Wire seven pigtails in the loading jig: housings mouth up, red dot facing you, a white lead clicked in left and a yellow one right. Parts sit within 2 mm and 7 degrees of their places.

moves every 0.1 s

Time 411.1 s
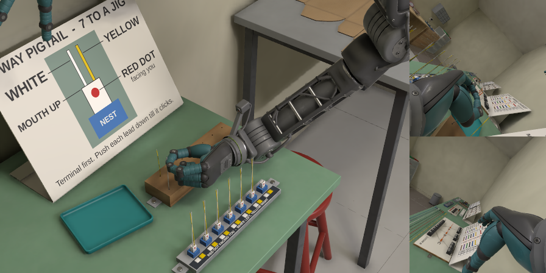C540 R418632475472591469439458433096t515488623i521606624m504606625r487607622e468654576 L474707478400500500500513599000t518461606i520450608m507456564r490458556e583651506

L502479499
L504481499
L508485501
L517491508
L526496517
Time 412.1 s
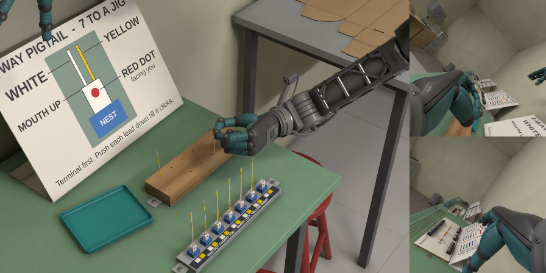C540 R418633475472591469439458433096t515488623i521606624m504606625r487607622e468654576 L499700493400503509510513599000t518461606i520450608m507455564r490458556e606641505

L551499499499518497500
L550499490499519497500
L546500483499518497500
L529501481499513498500
L509501486500508499500
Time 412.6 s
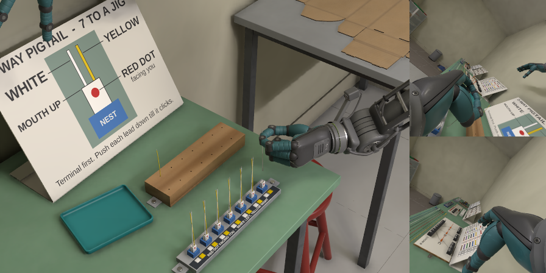C540 R418633475472591469439458433096t515488623i521606624m504606625r487607622e468654576 L520700487407508536537513592000t518461606i520450608m507455564r490458556e623630482

L498501493500503500500
hold
hold
hold
hold
hold
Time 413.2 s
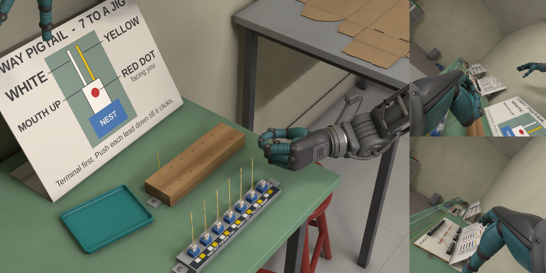C540 R418632475472591469439458433096t515488623i521606624m504606625r487607622e468654576 L520700486408508537538513591000t518461606i520450608m507455564r490458556e623630479

hold
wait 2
L501502496
L503504493
L503505492
L502504495
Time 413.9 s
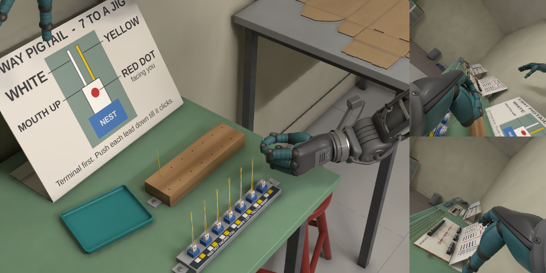C540 R418632475472591469439458433096t515488623i521606624m504606625r487607622e468654576 L521701484408508537538513591000t518461606i520450608m507455564r490458556e622631478

L500503497
L498503498
L497503499
L497503500
L498502500t501496498
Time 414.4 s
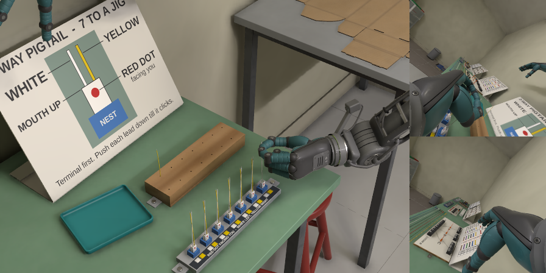C540 R418632475472591469439458433096t515488623i521606624m504606625r487607622e468654576 L520703483408508537538513591000t518461606i520450608m507455564r490458556e621632478

L498501499
L499501499
L499502500
hold
hold
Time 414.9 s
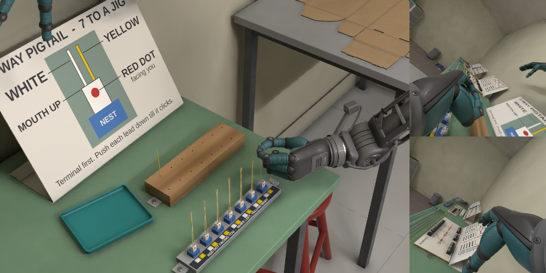C540 R418632475472591469439458433096t515488623i521606624m504606625r487607622e468654576 L519703483408508537538513591000t519460606i520450608m507455564r490458556e620632478

hold
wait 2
L501496501
L501492502
L502491506
L502493510
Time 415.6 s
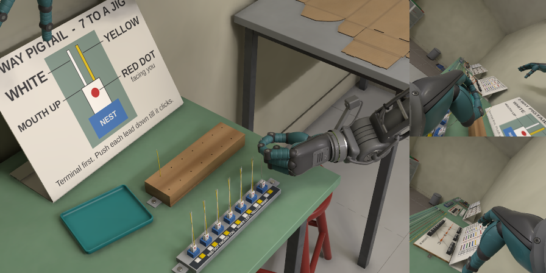C540 R418632475472591469439458433096t515488623i521606624m504606625r487607622e468654576 L520701484408508537538513591000t519460606i520450608m507455564r490458556e622631478

L502496509
hold
hold
hold
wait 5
L501503496
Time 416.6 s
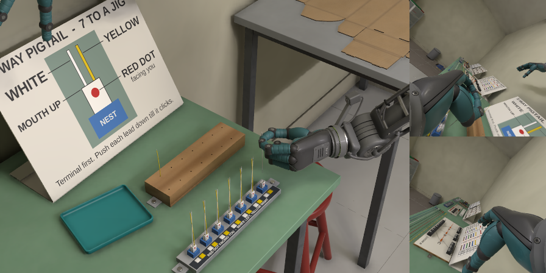C540 R418632475472591469439458433096t515488623i521606624m504606625r487607622e468654576 L520700486408508537538513591000t519460606i520450608m507455564r490458556e623630479

L502505492
L503505492
L502503494
L500503497
L498503498
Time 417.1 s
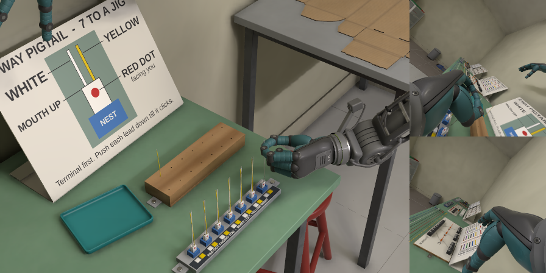C540 R418632475472591469439458433096t515488623i521606624m504606625r487607622e468654576 L521702483408508537538513591000t519460606i520450608m507455564r490458556e622631478

L497503500
L497503500
L497502500
L498501499
L499501499
